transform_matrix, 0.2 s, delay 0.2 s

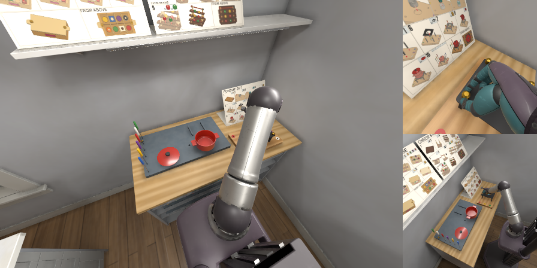R 523 -460 125, 40 8 -91, 23 -97 1, 8, tips 16 27 124, 17 54 126, 6 45 63, -10 43 56, -22 42 51. Base. Camera 14 121 832, 60 -26 -76, -39 -92 0
matrix: 0.888 0.228 0.399 0.523 0.213 -0.974 0.081 -0.460 0.407 0.013 -0.913 0.125; gripper: 0.008; thumb: 0.016 0.027 0.124; index: 0.017 0.054 0.126; middle: 0.006 0.045 0.063; ring: -0.010 0.043 0.056; little: -0.022 0.042 0.051
base: 0.000 0.000 0.000

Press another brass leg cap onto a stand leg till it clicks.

matrix: 0.888 0.228 0.400 0.523 0.213 -0.974 0.081 -0.460 0.408 0.014 -0.913 0.118; gripper: 0.000; thumb: 0.017 0.037 0.122; index: 0.018 0.044 0.122
